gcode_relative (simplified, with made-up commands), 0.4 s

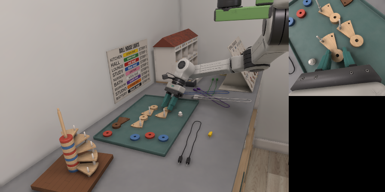R 801 -218 32, 25 55 -80, 91 -43 0, 38. Base. Camera 351 672 509, 51 -77 -38, -85 -51 -10

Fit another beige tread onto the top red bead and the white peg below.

G91 G1 X-0.1 Y1.0 Z72.4 A-0.1 B0.0 C-0.6 S29.7
